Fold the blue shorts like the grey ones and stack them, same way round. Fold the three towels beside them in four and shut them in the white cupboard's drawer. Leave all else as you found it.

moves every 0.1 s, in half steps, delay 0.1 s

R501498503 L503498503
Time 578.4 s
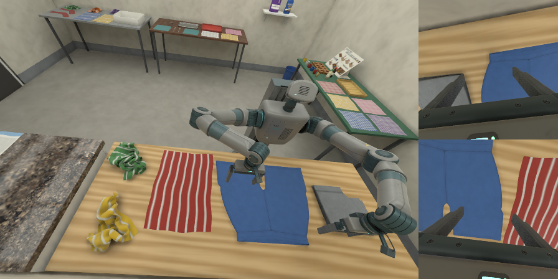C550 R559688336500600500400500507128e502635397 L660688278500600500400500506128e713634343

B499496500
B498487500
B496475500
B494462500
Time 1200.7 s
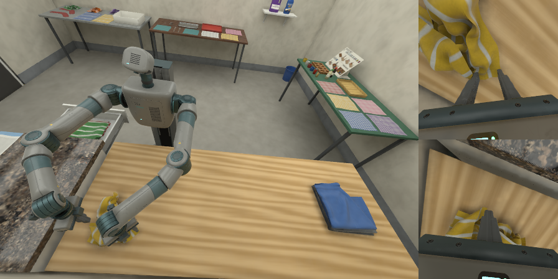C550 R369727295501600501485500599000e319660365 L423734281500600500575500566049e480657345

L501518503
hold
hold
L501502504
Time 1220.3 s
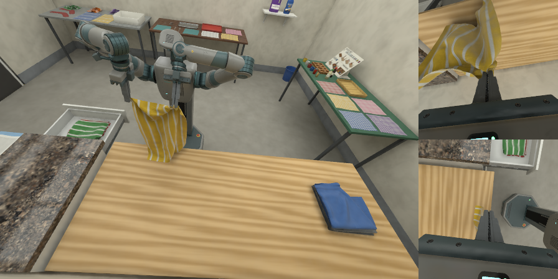C550 R408632415486599502511500599002e359583474 L467633409493577436599500489003e556594458

B456512500
B464510500
B473508500
B482505500
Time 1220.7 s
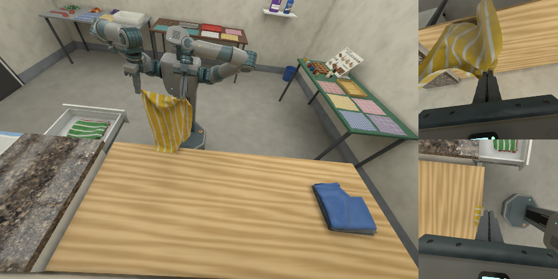C550 R415632434486599502511500599002e367583492 L475632428492576436599501489003e563594476

B491503500
B498504500
B501509500
B501518500
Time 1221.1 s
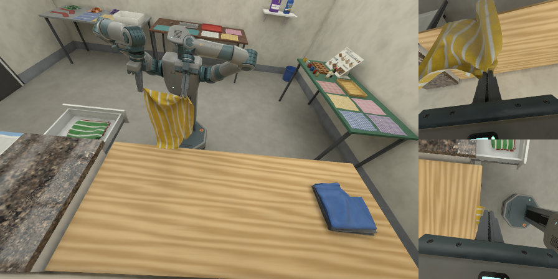C550 R417633438486599502511500599002e369583497 L477633432493577436599500489003e565594481

B500528500
B499537500
B499544500
B500551500
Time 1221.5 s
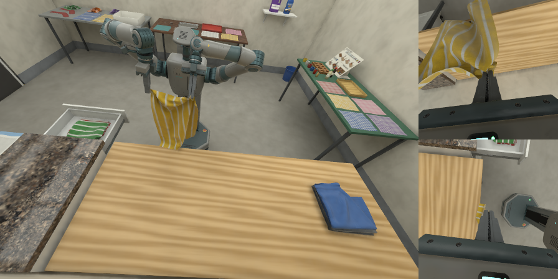C550 R427632437486599502511500599002e380582496 L487633431493577436599500489003e576594480

B500557500
B500562500
B500566500
B500569500
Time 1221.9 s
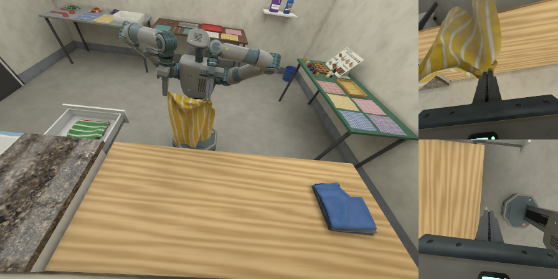C550 R451633435486599502511500599002e403583494 L510633429493577436599500489003e599594478

B500571500
B500572500
B500572500
B500570500
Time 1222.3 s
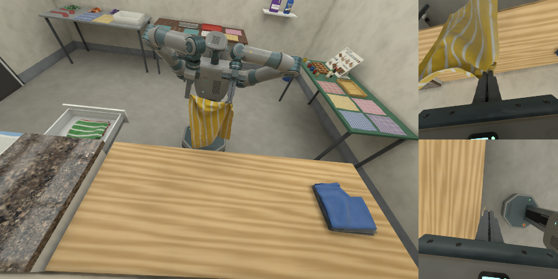C550 R485632432486599502511500599002e433582491 L545633426493577436599500489003e629594475

B500567500
B500564500
B500559500
B500553500
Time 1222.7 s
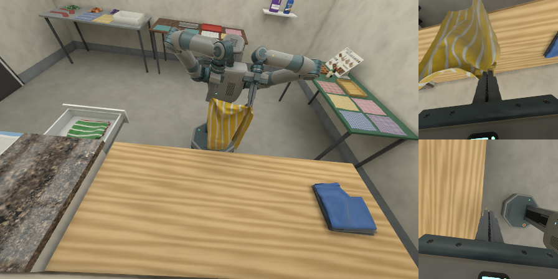C550 R513632429486599502511500599002e462583489 L573633423492577436599501489003e658594472

B500546500
B500539500
L495498503499500497500 B500530500
B500522500
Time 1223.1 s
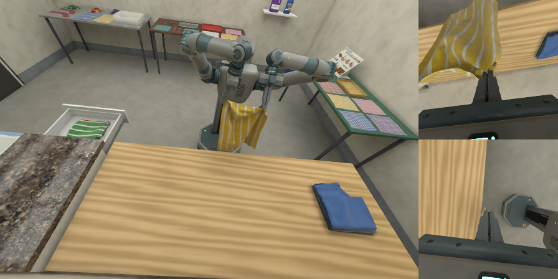C550 R532632427485599502511500599002e482583487 L592633421492577436599501489003e678594470

B500513500
hold
hold
hold
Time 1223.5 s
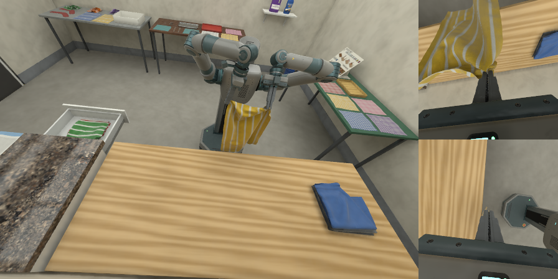C550 R537632427485599502511500599002e488583486 L597633421493576436599500489003e684594470

L499498504
hold
hold
hold
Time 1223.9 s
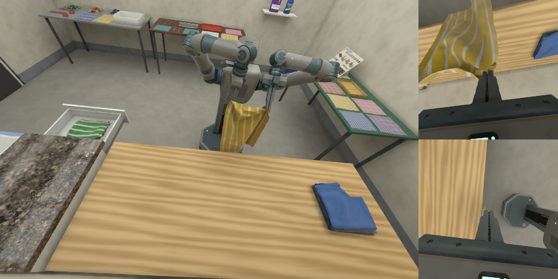C550 R536632427486599502511500599002e488583486 L596633421493576436599500489003e684594470

hold
hold
hold
hold
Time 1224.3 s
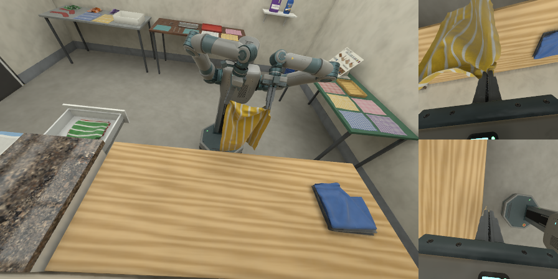C550 R536632427486599502511500599002e488583486 L596633421493576436599500489003e684594470

hold
hold
hold
hold
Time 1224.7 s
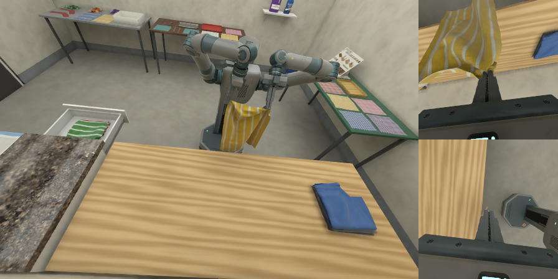C550 R536632427486599502511500599002e488583486 L596633421493576436599500489003e684594470

hold
hold
hold
hold
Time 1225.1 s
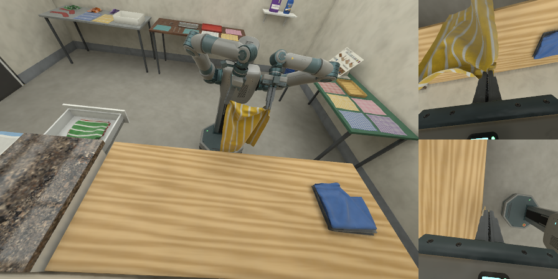C550 R536632427486599502511500599002e488583486 L596633421493576436599500489003e684594470

hold
hold
hold
hold
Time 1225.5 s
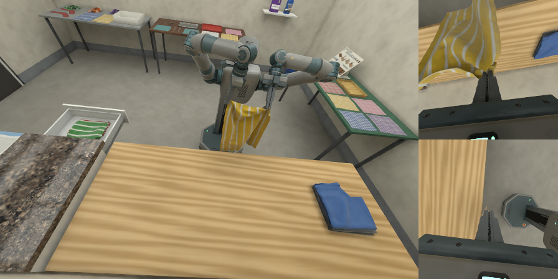C550 R536632427486599502511500599002e488583486 L596633421493576436599500489003e684594470

R499514502 L501512503
R499530504 L501530503498500499500
R499556504 L504554501496500501500
R499574502 L504574499494502500500
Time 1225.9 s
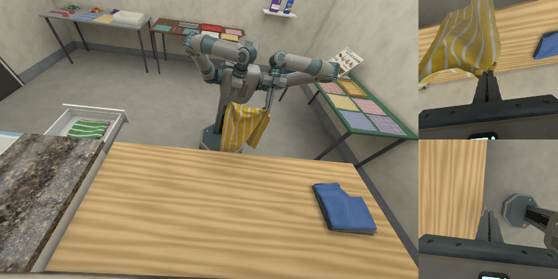C550 R536635427486599502511500599002e487583486 L596635421493576435599500489003e684594469

R501586503 L504586499493502502500
R501592503e476528482 L504592499
R501594504e478528482 L504592499495500503500
R501592504499502497500e481528481 L504592501496500501500
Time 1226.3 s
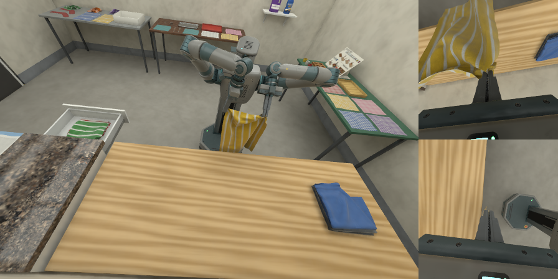C550 R536649427485599502511500599002e483587483 L597649420492574433599500489003e686600466

R499586504 L506586502494500500500
R499578504 L504576501494502500500e503534478
R499562504 L504562501
R501546504500500500500 L503546503
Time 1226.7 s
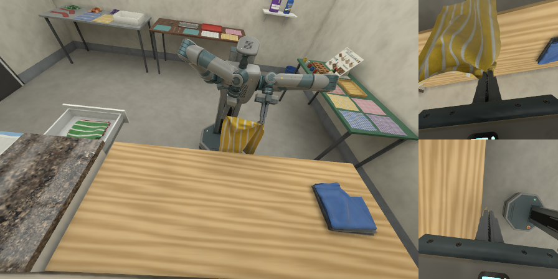C550 R536663427486599502512500599002e480591481 L598662420492571430599500488003e687606462

R501526503 L503528503
hold
R499504502
L499500502
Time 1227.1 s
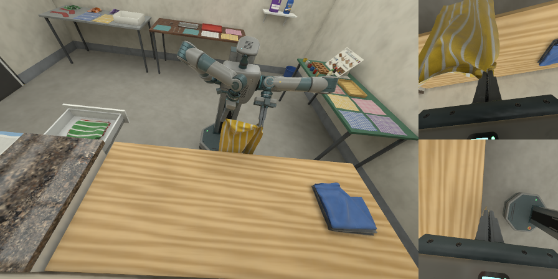C550 R536667427486599502512500599002e479593480 L598667420492571430599500488003e687609460

hold
hold
hold
hold
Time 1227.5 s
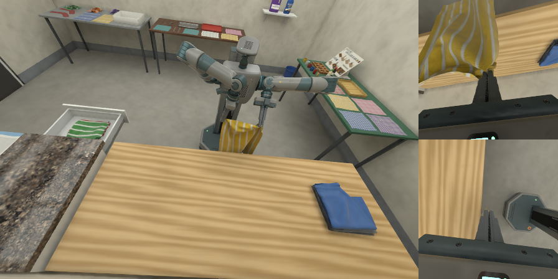C550 R536667427486599502512500599002e479593479 L598667420492571430599500488003e687609460

L500498500498500499500
R499498502
hold
hold
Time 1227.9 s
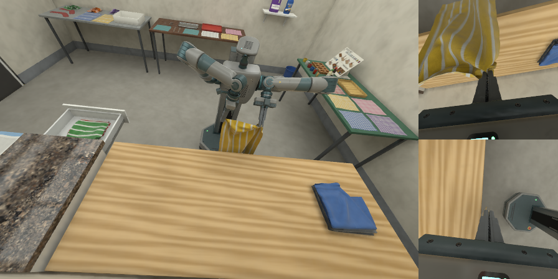C550 R536667427486599502512500599002e479593479 L598667420492571430599500488003e687609460

hold
hold
hold
hold
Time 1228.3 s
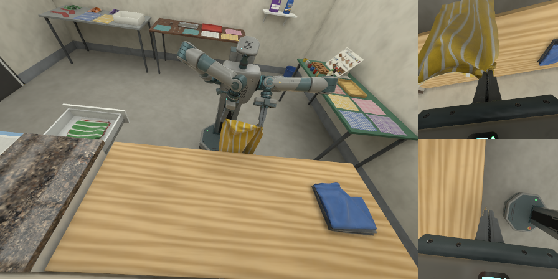C550 R536667427486599502512500599002e479593479 L598667420492571430599500488003e687609460

L501498503
L506498502
L510498501
L514498502
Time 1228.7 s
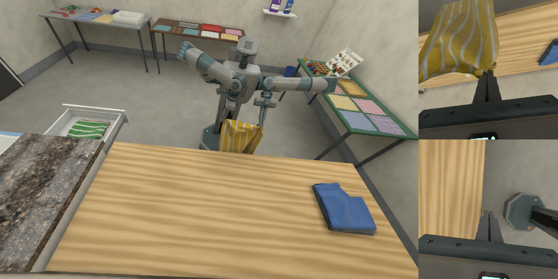C550 R536667427486599502512500599002e479593479 L598667420492571430599500488003e687609460

L515498501
L514498502
L515498501
L515498501
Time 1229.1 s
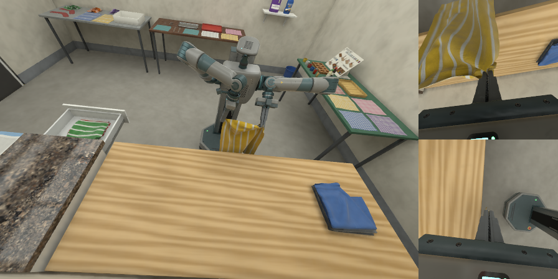C550 R536667427486599502512500599002e479593479 L601667419492571430599500488003e690610461

L515498501
L514498502
L514498502
L514498502
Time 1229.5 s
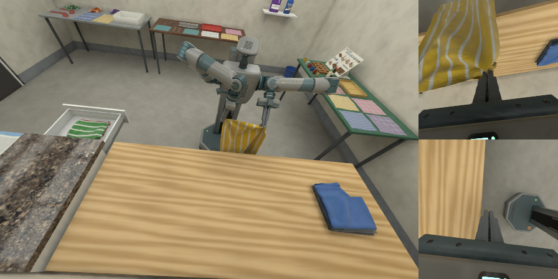C550 R536667427486599502512500599002e479593479 L603667419492571430599500488003e692611462

L515498501
L515498501
L515498501
L515498501
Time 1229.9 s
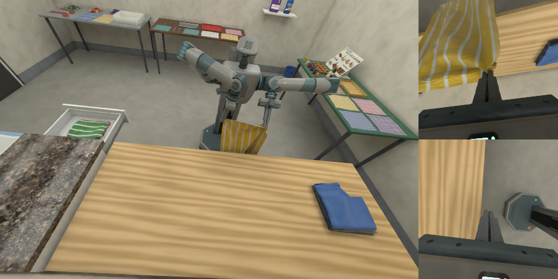C550 R536667427486599502512500599002e479593479 L605667419492571430599500488003e695612463

L515498501500500500500
L499498502
hold
hold
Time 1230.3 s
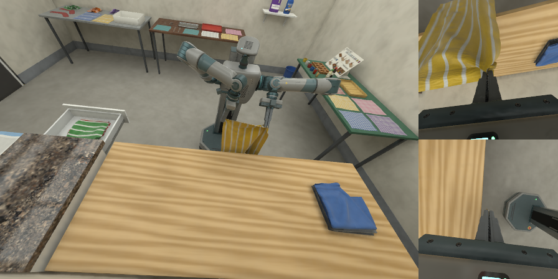C550 R537667427486599501512500599002e479593479 L607667419491571430599500488003e697613464

hold
hold
hold
hold
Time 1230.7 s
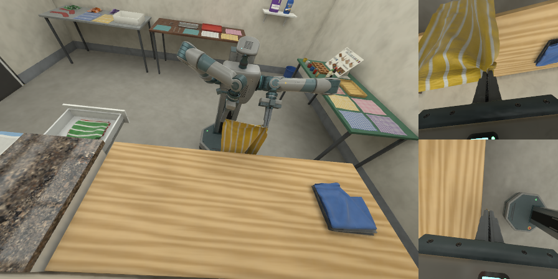C550 R537667427486599502512500599002e479593479 L606667419491571430599500488003e696612464

R499498502
hold
hold
hold
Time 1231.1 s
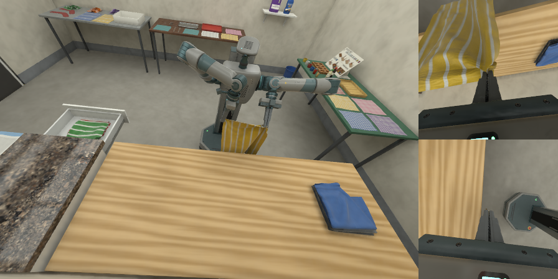C550 R537667427486599502512500599002e479593479 L606667419491571430599500488003e696612464

hold
hold
hold
hold
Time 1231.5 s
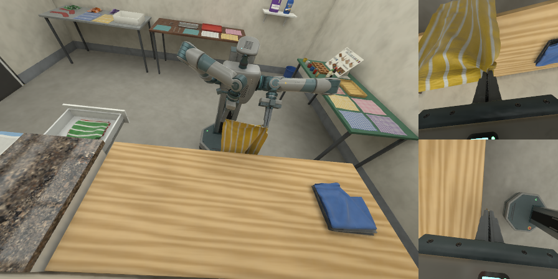C550 R537667427486599502512500599002e479593479 L606667419491571430599500488003e696612464

hold
hold
hold
hold
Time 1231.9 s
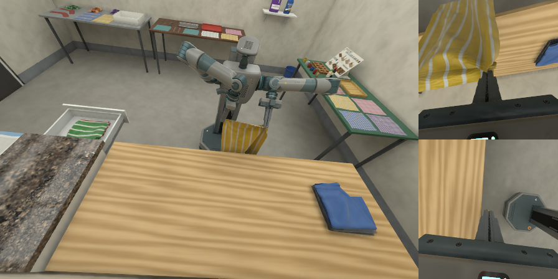C550 R537667427486599502512500599002e479593479 L606667419491571430599500488003e696612464

hold
hold
hold
R498510499 L498510499
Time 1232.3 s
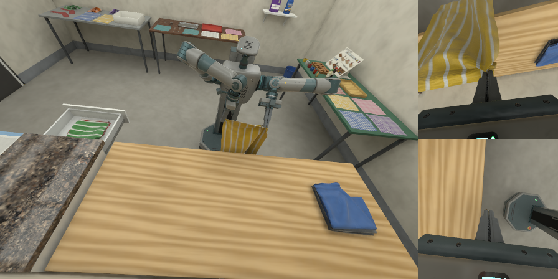C550 R537667427486599502512500599002e479593479 L606667419491571430599500488003e696612464

R497522495 L497522495
R495542488 L496540486
R496556480 L496552480
R495564475 L495558475
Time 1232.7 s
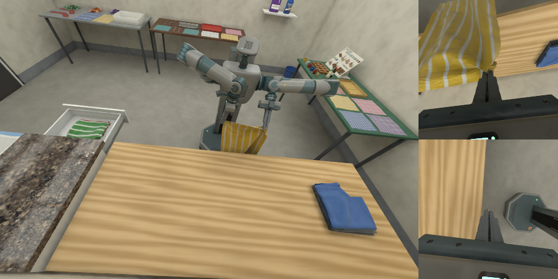C550 R536671426486599502512500599002e479595478 L606671417492571430599500488003e695614462

R496566473 L496562473
R497566472e505534470 L494562473
R497564472 L495562471
R495562469 L495560469
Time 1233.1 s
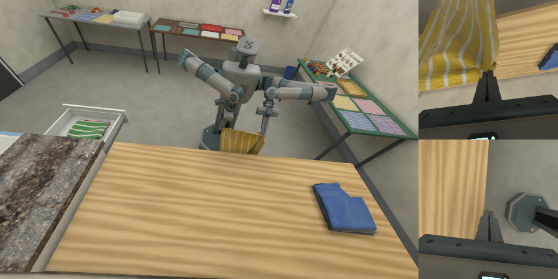C550 R536682421486599502512500599002e479600473 L605681413492571430599500488003e694620458

R493562468 L496560467500500500500
R495562465503500499500 L494558467502500501500
R495560465504500499500 L495558465506500500500
R495558463509500499500 L495556463511500499500
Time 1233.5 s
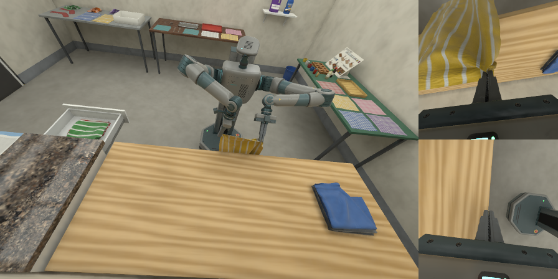C550 R535692415486599503512499599002e481606469 L604691407492571430599500488003e693627454

R494558460511500499500 L496556461515500499500e490528484
R495556458513502498500 L496556461517500499500e486524485
R493554456513502498500 L495554456518500497500
R493550456513502498500 L493550456518500497500
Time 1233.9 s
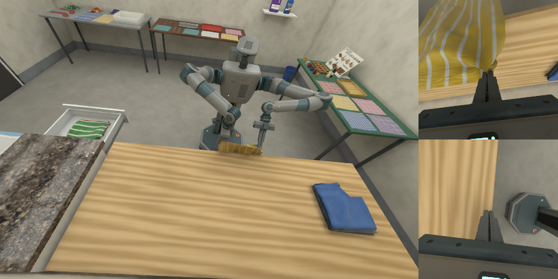C550 R535702409487599509512492599002e484614463 L604700401492577436599500489003e692632452

R494548454513500498500 L494548454518500497500
R493546451511500499500 L493544451520500498500
R493544449511500499500 L493542449521500499500
R492542447511500499500 L494540448524500497500
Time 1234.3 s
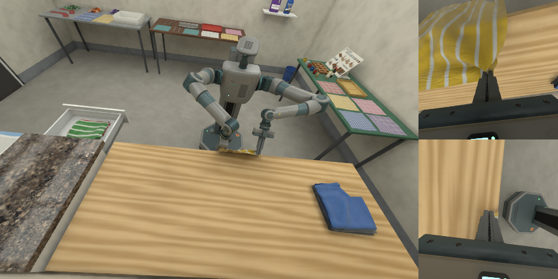C550 R534709401488598517513485598002e489623456 L603708393494583445599500489003e689635449

R493540445511502499500 L492536447524500497500
R491536444511502499500 L493536445524500497500
R493534445511500499500 L493534443524500497500
R492530447509500499500 L495530446521500499500
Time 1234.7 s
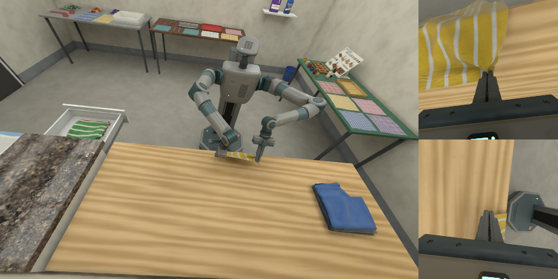C550 R532716392489597523513478597002e497634451 L602715384495590457599500489003e683638445

R493526451508500501500 L493524451520500498500
R494520460506500500500 L494518460515500499500
R494514473 L495512471511500497500
R496508486502500501500 L497506482
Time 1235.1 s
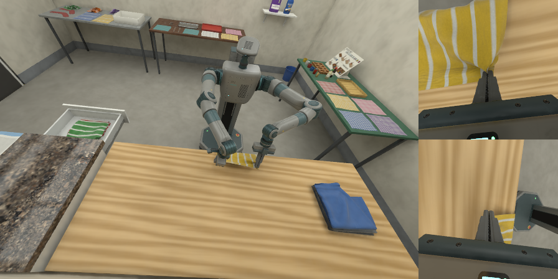C550 R532720384490595528513473595002e510645446 L601719376496594467599500489003e676642442

hold
hold
hold
hold
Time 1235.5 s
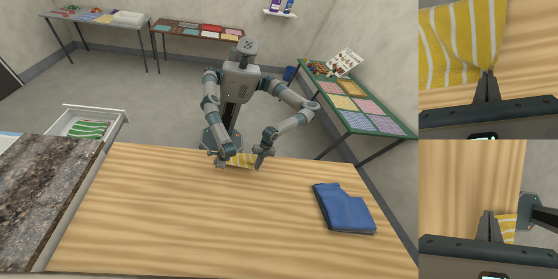C550 R531721382490595529513473595002e516649446 L600720374497595469599500489003e674643441

hold
hold
hold
R497498510
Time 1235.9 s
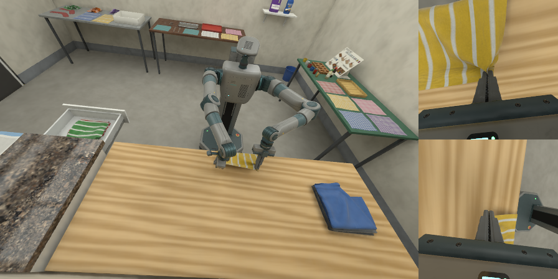C550 R531721382490595529513473595002e516649445 L600720374497595469599500489003e674643441

hold
hold
hold
hold
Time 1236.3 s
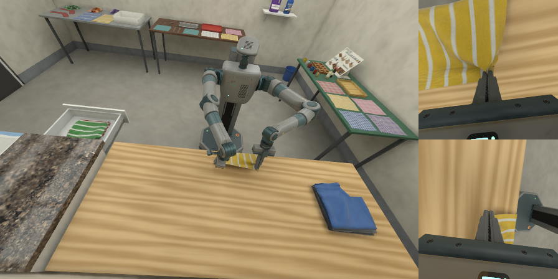C550 R531721382490595529513473595002e515649446 L600720374497595469599500489003e674643441

hold
hold
hold
hold
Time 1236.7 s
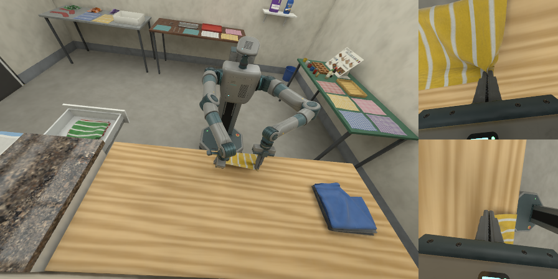C550 R531721382490595529513473595002e515649446 L600720374497595469599500489003e674643441

hold
hold
hold
hold
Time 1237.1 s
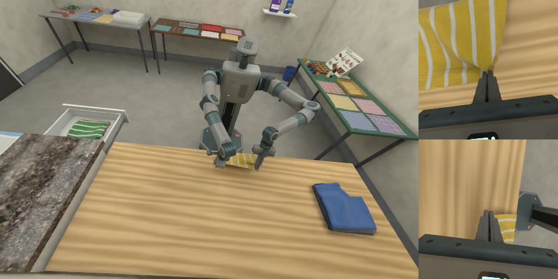C550 R531721382490595529513473595002e515649446 L600720374497595469599500489003e674643441

hold
hold
hold
hold
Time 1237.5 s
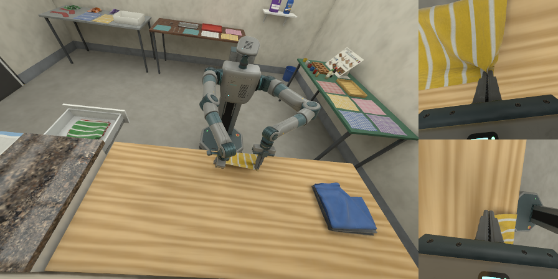C550 R531721382490595529513473595002e515649446 L600720374497595469599500489003e674643441

hold
hold
B504500500
B510500500
L500500500 B517500500
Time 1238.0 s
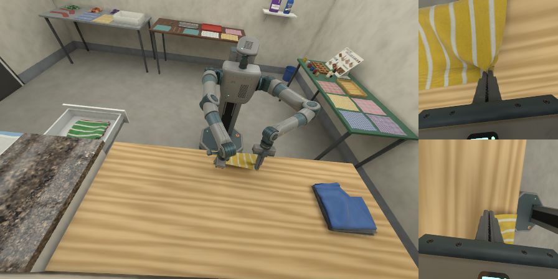C550 R531721382490595528513473595002e515649445 L600719374497595469599500489003e674643440

B522500500
B528500500
B533500500
B538500500
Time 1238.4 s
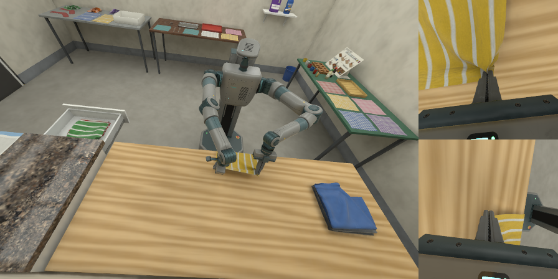C550 R530721372490595529513473595002e514649436 L599720363497595469599500489003e673643431

B542500499
B546500499
B549500500
B551500500
